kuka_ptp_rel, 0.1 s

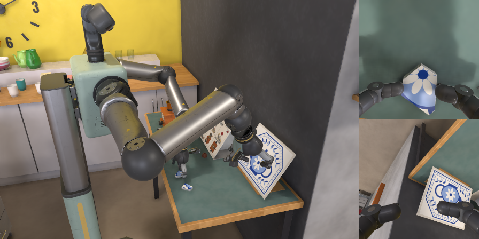R joints 115 97 -98 117 -78 3 -9, 466 -482 342, 45 14 -88, -47 88 -10, 41, tips 0 -30 130, 23 100 132, 0 28 131, -23 102 129. L joints 79 2 -120 94 -61 -13 -97, 386 -18 12, 0 2 -100, -15 -99 -2, 35, tips 0 28 129, 23 -96 135, 0 -25 131, -23 -95 135. Torso joints 832. Base. Camera -64 -1133 903, 33 83 -44, 92 -38 -3

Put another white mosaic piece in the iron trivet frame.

R: GRIP(40.8)
L: PTP_REL {A1 0.04, A2 0.03, A3 0.04, A4 0.09, A5 -0.05, A6 0.01, A7 0.05}
L: GRIP(20.0)
L: SET_thumb({thumb_x 0.0, thumb_y -1.3, thumb_z -0.7})
L: SET_index({index_x 0.0, index_y -1.1, index_z -1.1})
L: SET_middle({middle_x 0.0, middle_y 0.9, middle_z -0.9})
L: SET_ring({ring_x 0.0, ring_y 1.4, ring_z 1.8})
